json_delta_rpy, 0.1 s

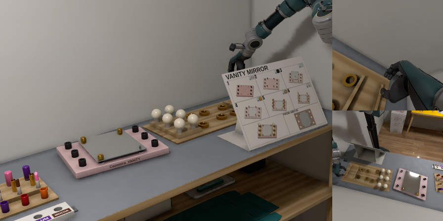R 77 -776 137, 0 1 -100, 15 -99 -1, 32, tips 15 23 124, 24 70 126, 6 70 125, -9 40 66, -21 39 60. Base. Camera 1043 985 677, -31 -89 -32, -94 35 -7

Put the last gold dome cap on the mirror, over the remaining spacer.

{"arm": {"position": {"x": -15.9, "y": -5.8, "z": -15.2}, "rotation": {"roll": -0.3, "pitch": 0.1, "yaw": -0.5}, "grip": 0.34}}
